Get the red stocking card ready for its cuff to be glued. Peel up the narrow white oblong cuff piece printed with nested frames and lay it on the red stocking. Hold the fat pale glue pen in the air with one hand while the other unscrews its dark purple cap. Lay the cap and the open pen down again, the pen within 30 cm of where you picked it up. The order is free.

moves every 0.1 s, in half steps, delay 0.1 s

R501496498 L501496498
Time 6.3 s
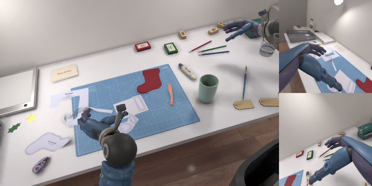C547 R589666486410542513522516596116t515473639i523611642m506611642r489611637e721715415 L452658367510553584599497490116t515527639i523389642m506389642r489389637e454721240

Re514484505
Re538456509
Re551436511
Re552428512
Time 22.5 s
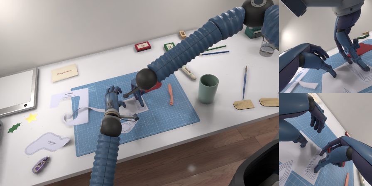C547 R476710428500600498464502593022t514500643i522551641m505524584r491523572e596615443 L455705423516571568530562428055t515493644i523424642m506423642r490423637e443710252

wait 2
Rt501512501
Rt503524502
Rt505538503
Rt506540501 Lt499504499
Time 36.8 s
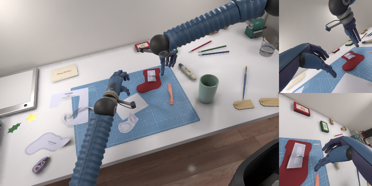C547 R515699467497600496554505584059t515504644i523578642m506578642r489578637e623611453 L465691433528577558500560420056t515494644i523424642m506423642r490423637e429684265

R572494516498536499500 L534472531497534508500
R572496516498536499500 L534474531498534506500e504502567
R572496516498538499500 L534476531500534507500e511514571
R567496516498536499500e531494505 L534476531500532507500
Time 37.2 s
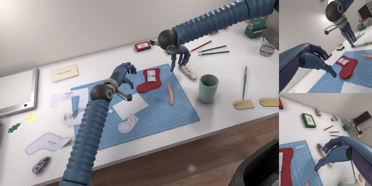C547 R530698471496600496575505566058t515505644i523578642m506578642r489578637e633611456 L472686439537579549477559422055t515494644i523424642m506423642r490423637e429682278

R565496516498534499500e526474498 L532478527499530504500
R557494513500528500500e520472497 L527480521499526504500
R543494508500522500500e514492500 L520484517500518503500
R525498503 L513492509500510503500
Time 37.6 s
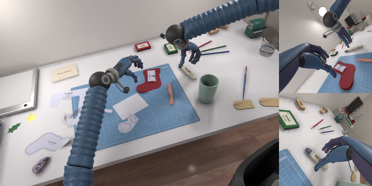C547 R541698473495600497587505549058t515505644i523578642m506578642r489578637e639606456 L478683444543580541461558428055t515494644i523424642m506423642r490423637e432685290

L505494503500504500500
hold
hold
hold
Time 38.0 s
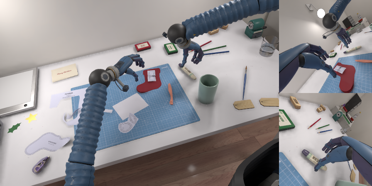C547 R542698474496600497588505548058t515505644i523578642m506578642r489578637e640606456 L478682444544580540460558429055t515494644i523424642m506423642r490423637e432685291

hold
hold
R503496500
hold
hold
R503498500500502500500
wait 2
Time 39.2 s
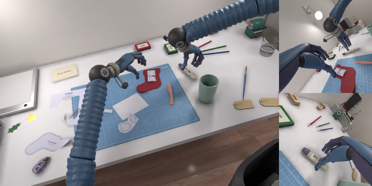C547 R542704472495600498588505547050t515508644i523573642m506574642r489574637e640610456 L481679447546581535451557434055t515494644i523424642m506423642r490423637e434685299

R502536497t500505500i500495500m500495500r500495500 L526480523502524501500
R502522497t500505500i500495500m500495500r500495500 L520484517502518501500
R501510498t500505500i500495500m500495500r500495500 L513490506
R503502500t500505500i500495500m500495500r500495500
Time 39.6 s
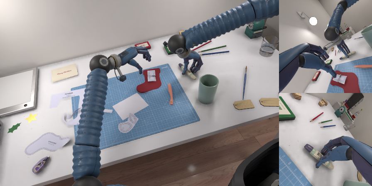C547 R542711472495600497588505547037t515516644i523567642m506568642r489568637e638613457 L485677450550581530442557441055t515494644i523424642m506423642r490423637e437685308

Rt500505500i500495500m500495500r500495500
Rt500505500i500495500m500495500r500495500
Rt500505500i500495500m500495500r500495500
Rt499500500i500495500m500498500r500495500
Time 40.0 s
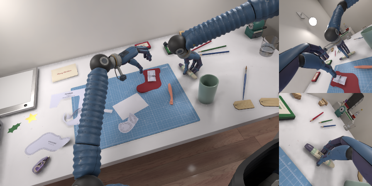C547 R542711472495600497588505547027t515521644i523562642m506562642r489562637e639613457 L486676450550581530442557441055t515494644i523424642m506423642r490423637e437685308

Rt500507500i500497499m500499499r500496500
Rt501519500i499492497m500496498r500498499
Rt502533498i498487494m500493497r500496499
Rt502534497i498485493m500492496r500495498
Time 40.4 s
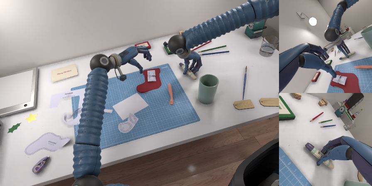C547 R542711472495600497588505547023t515524645i523561642m506562642r489561638e639613457 L485676450550581530442557441055t515494644i523424642m506423642r490423637e437685308

R503498500t501533497i498482493m500490496
hold
hold
R501466498 L510492507502508501500e508496523
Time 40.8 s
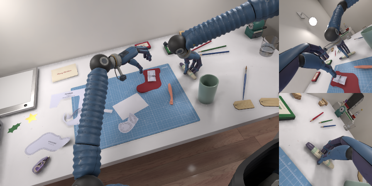C547 R542711472495600497588505547022t515525645i524562642m506562642r489560638e639613457 L485676450550581530443557441055t515494644i523424642m506423642r490423637e437685308

R501438498503498502500 L515488513502516501500
R496430495510488510500 L523482519502520501500
R494446491517478514500 L527484521503524500500
R491458491520474517500 L527482524503526500500
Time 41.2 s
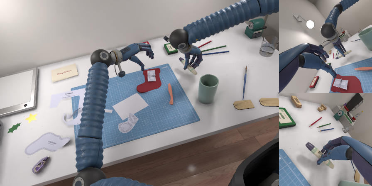C547 R541699471490599504584507554022t515525645i524562642m506562642r489560638e643606456 L489674454554581524435558451055t515494644i523424642m506423642r490423637e440684317

R490468493521474519500 L527480524503526500500
R490474493521476519500 L527480524503526500500
R491474491521476519500e522482496 L527482524504526498500
R491474491520474517500e524486497 L527480524504526498500
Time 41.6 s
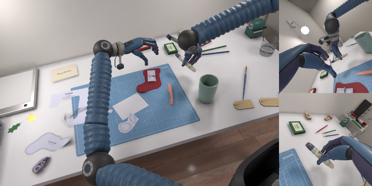C547 R538693471475596515572508569022t515525645i524562642m506562642r489560638e650601455 L495671458559580515428560466055t515494644i523424642m506423642r490423637e447682331

R491474491522474518500e532494500 L527478524504526498500
R490476493521474519500e533500501 L529480525502524497500
R490474493521474519500 L527480524505524496500
R491474491519474518500 L527482524505526496500
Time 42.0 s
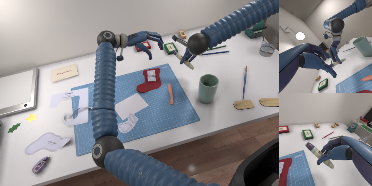C547 R535688470459588523556504583022t515525645i524562642m506562642r489560638e657599455 L500667463563578506424563481055t515494644i523424642m506423642r490423637e454678344

R491476491521474519500 L527482524505526496500
R490476493521474519500 L527482524506524495500e548468568
R489476495522474518500 L526482523506524495500
R489474495522476518500 L523480519505522493500
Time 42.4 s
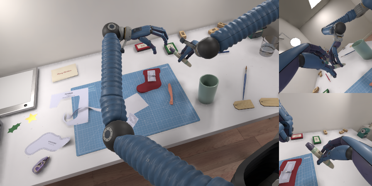C547 R532683469444578526539497592022t515525645i524562642m506562642r489560638e665600455 L506664468566575498425566498055t515494644i523424642m506423642r490423637e463673356

R490476493519476518500 L522484518503520495500
R492480494514480515500 L515488513503516495500
R493484495512486511500 L513490509504512498500
R495490497508492506500 L506492502503506500500
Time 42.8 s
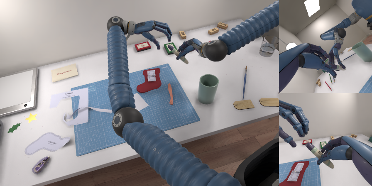C547 R529680468433570526527491596022t515525645i524562642m506562642r489560638e670602455 L510662471568573492428569508055t515494644i523424642m506423642r490423637e470669363

hold
hold
Rt502531496m500491497r501494498
R500496497
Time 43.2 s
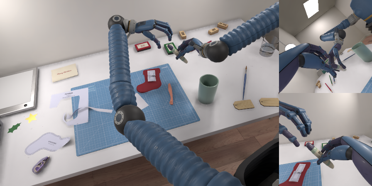C547 R529679468431568526525489596022t515525645i524562642m506562642r489560638e671603455 L510661472568573491428568510055t515494644i523424642m506423642r490423637e472668365

hold
L500496497
R498494496 L498496496
R496494495
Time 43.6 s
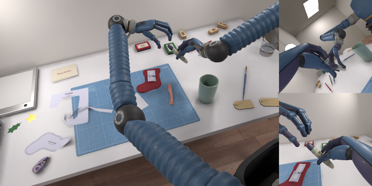C547 R529679468431568526525489596022t515525645i524561642m506562642r490560638e671603455 L510661472568573491428568510055t515494644i523424642m506423642r490423637e472668365

L498496496
hold
hold
L518512495499502504500t500499500i500501500m500501500r500502500
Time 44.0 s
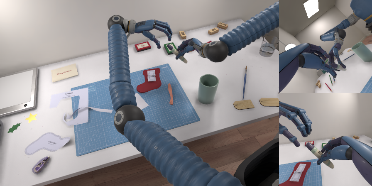C547 R529679468431568526525489596022t515525645i524561642m506562642r490560638e671603455 L510661472568573491428568509055t515494644i523424642m506423642r490423637e472668365

L535528493497504508500t500495500i500505500m500505500r500505500
L537534492498504506500t500492500i500508500m500508500r500508500
L527524492t500489501i500511500m500511500r500510500e506514502
Re494500501 L515514493t500490500i500511500m500511500r500511500
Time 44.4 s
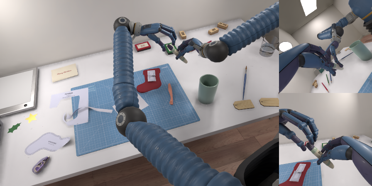C547 R529679468431568526525489596022t515525645i524561642m506562642r490560638e671603455 L516668471565575489425566510039t515485644i523432642m506431642r490431638e473671365

Lt500489500i500511500m500511500r500511500
Lt500489500i500511500m500511500r500511500
Lt500499501i500499500m500499500r500504500
Lt500496501i499500499m500498499
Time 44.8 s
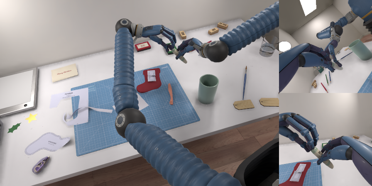C547 R529679468431568526525489596022t515525645i524562642m506562642r490560638e671603455 L517669471565575489425566510020t515476645i523442643m506441643r490444638e472672364

Lt500495500i499500498
Lt500492499i499505498m500503499r500501500
Lr500503500
Lt500495500i500505499
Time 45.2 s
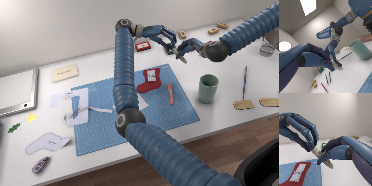C547 R529679468431568526525489596022t515525645i524562642m506562643r490560638e671603455 L517669471565575489425566510018t515473644i523441641m506439642r490444638e472672364

L500496497t501494500i500506499m500504499
Lt501492500i499507498
Lt501491500m500504499
Lt500490500i499508498m500506499r500502500
Lm500506498
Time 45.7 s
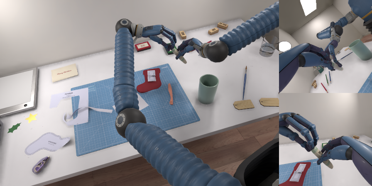C547 R529679468431568526525489596022t515525645i524562642m506562643r490559638e671603455 L517669471565575489426566510015t515471645i523442642m506440642r490446638e472672364

hold
hold
L500496497489486505500t500491499i498508497m500506498
L501496496475470507500
L500496493461454507500t501490499
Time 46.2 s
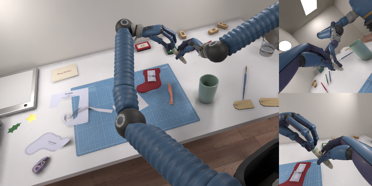C547 R529679468431568526525489596022t515525645i524562642m506562643r490559638e671603455 L517669471565575489425566506014t515471645i523442642m506440642r490447638e471672363

L500496493453442508500t502487499i498509496m500508497
Rt503530497i496480492 L499496494447436509500t503486499i498510496e437502436
L500494493444434510500m500509496
L502494494444434510500
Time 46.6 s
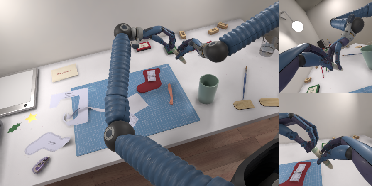C547 R528679468431568526525489596022t516525645i522562642m506562643r490558637e671603455 L517668470565576489430552450014t515470645i523443642m506440643r490447638e457674349

L502494494444434510500
L502494497446434511500e448430459
L502494497446434511500
L503494495444434510500
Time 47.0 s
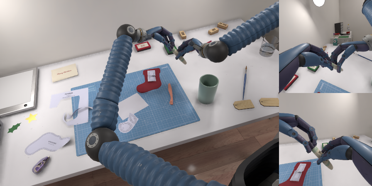C547 R528679468431568526525489596022t516525645i522562642m506561643r490557637e671603455 L518668470565575489462519409013t515470645i523443642m506440643r490447638e445660339

L503494495443434511500
Rt501531497i499481493m500491496r500498499 L504494498443434511500e494392505
L504492498443434511500
R502496501 L504494498443434511500
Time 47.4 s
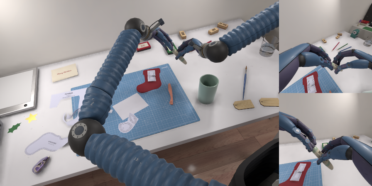C547 R528679468431568526525489596022t516525645i522562643m506561643r490558637e671602455 L518667470565575489508478403014t515470645i523443642m506440643r490447638e443639338

L506494499443436511500
L504494501443436511500e541418546
L504494501443436511500
L503492500443436511500
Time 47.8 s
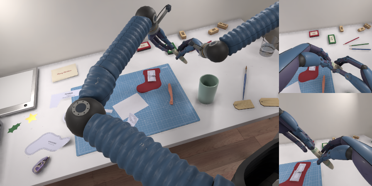C547 R529679468432568526525489596022t516525645i523561643m506561643r490558637e671603455 L518667470565575490551446433014t515470645i523443642m506439643r490447638e449622346

Rr500498500 L503494500443436511500
L503494500441434510500e570456567
L502494501441434510500m500510495
L502494501441436510500
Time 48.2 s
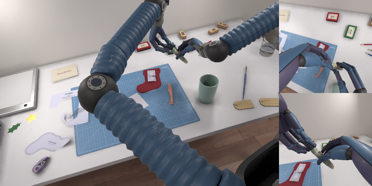C547 R529679468432568526525489596022t515525645i523561643m506561643r490559637e671603455 L518667471565576490575434489014t516470645i523443642m506440643r490447638e462613357

L502494501445438508500
L501494498455448508500
L500494497467462506500
L500494497482480502500
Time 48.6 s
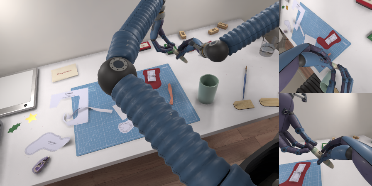C547 R529679468432568526525489596022t515525645i523561643m506562643r490560637e671603455 L518667472564576490572445541014t516470645i523443642m506440642r490447638e473612367

R498496496
hold
hold
Lt500494500i499505498m500505498
L501496498t500501500i500501500m500501500
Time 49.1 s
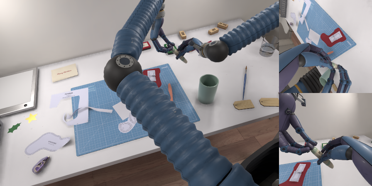C547 R529679468432568526525489596022t515525645i523562643m506562643r490560637e671603455 L518667472564576489570448548014t516470645i523443642m506440642r490447638e474612368

Li500499500m500499500r500499500
hold
R500496497 Lt500499500i500499500m500499500r500498500
Lt500501500m500499499r500498500
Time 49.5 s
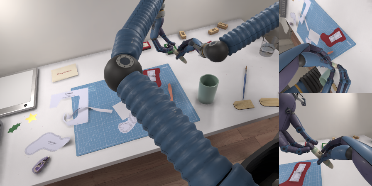C547 R529679468431568526525489596022t515525645i523562643m506562643r490559637e671603455 L519667472564576489570447548019t516473645i523440642m506438643r490446638e474612368

Lt500505500i500496499m500495499r500494500
Lt500509500i499495499m500494499r500491500
Lt500509500m500496501r500491500
Lt499505500i500499501m500500501
Rt504531497i497481492m499489495 Lt499501500m500503501r500498500
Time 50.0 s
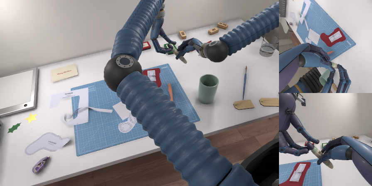C547 R529679468431568526525489596022t515525645i523562643m506562643r490559637e671603455 L519667472564576489570447548033t515481645i522435642m506432642r490436638e474613368

L499496494m500503500
hold
L497496493
L499496494506508499500e502502501
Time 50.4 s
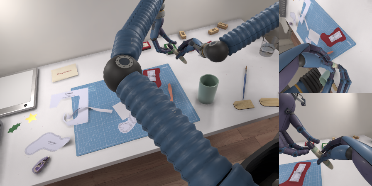C547 R529679468431568526525489596022t516525645i522562643m505561643r490559637e671603455 L519667472564576489570447548031t515481645i523436643m506435643r490435638e474613368

L499496494517520497500
L500494493533538494500
L500498493550556491500e447508458
Rt502531497r500498500 L499496494559568490500
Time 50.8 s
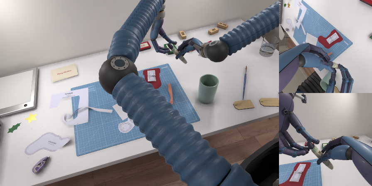C547 R529679468431568526525489596022t516525645i522562643m505561643r490558637e671603455 L518667471564576489576439524031t515481645i523436643m506435643r490435638e466612361

L497496493561572489500
L497494493561572489500e435540442
L499496492562570488500
L500496493562570488500
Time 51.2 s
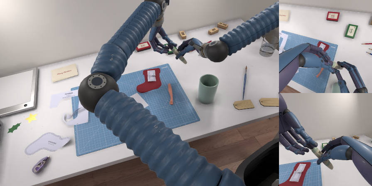C547 R529679468431568526525489596022t516525645i522562643m505561643r489559638e671603455 L518667470564576488566438458031t515481645i523436643m506435643r490435638e452618348

L499500494562570488500
Rt501531497 L498500496561570489500e462590461
L495500497561572487500
L497498498561572487500
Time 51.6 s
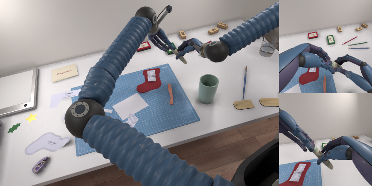C547 R529679468431568526525489596022t515525645i522562643m505561643r489559638e671603455 L518667469563576488526465410031t515481645i523436643m506435643r490435638e443636339

L497502498561570487500e498616489
L498500499561570487500
L497500498560570488500
L498502499558570487500
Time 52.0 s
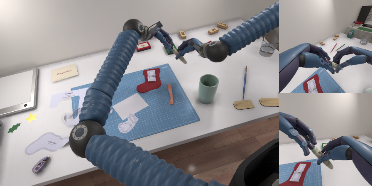C547 R529679468431568526525489596021t515525645i522562643m505561643r489559638e671603455 L517667469564576489475507403031t515481645i523436643m506435643r490435638e445658338

L499500502558570487500
L500500500555566487500e560568554
L501500498544552489500
L501498498529534494500
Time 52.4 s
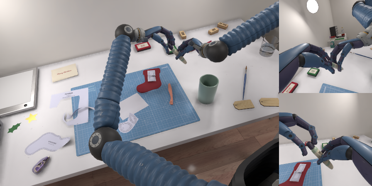C547 R528679468431568526525489596021t515525645i522562643m505561643r489559638e671603455 L517668470564576490437544436031t515481645i523436643m506435643r490435638e454673347

L501496498512516496500
L500496497503506500500
hold
hold
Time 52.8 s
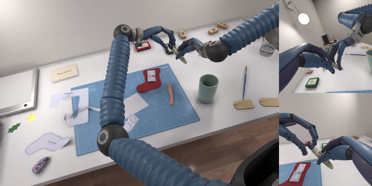C547 R529679468431568526525489596021t515525645i522562643m505561643r489559638e671603455 L517668470564576489432551448031t515481645i523436643m506435643r490435638e457674349

hold
L501496498
hold
L503496500
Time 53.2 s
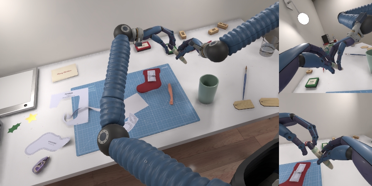C547 R529679468431568526525489596021t515525645i522562643m505561643r489559638e671603455 L517668470564576489432550447031t515481645i523436643m506435643r490435638e457674349

hold
hold
hold
Lt500499500i500504500m500504500r500503500
Lt500495500i500506500m500507500r500507500
